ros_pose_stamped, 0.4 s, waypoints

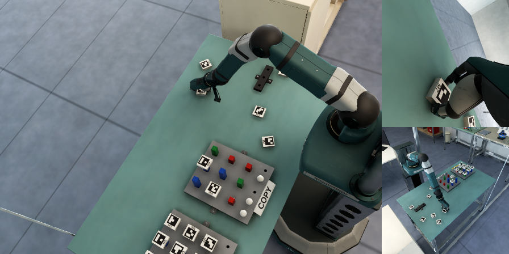R 684 -16 15, 11 -28 -95, 94 35 0, 26, tips 14 18 124, 15 74 125, 6 44 66. Base. Camera 86 622 1322, 36 -31 -88, -82 -55 -15
pose: {position: {x: 0.6842, y: -0.0158, z: 0.0146}, orientation: {x: 0.562, y: 0.812, z: -0.086, w: 0.128}}
gripper: {position: 0.0261}
thumb: {thumb_x: 0.0136, thumb_y: 0.0179, thumb_z: 0.1244}
index: {index_x: 0.0149, index_y: 0.0740, index_z: 0.1251}
middle: {middle_x: 0.0063, middle_y: 0.0438, middle_z: 0.0664}
base: {forward: 0.0000, left: 0.0000, turn_left: 0.000}

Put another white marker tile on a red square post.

pose: {position: {x: 0.6842, y: -0.0158, z: 0.0286}, orientation: {x: 0.533, y: 0.826, z: -0.098, w: 0.155}}
gripper: {position: 0.0121}
thumb: {thumb_x: 0.0159, thumb_y: 0.0270, thumb_z: 0.1233}
index: {index_x: 0.0161, index_y: 0.0647, index_z: 0.1240}
middle: {middle_x: 0.0063, middle_y: 0.0438, middle_z: 0.0630}
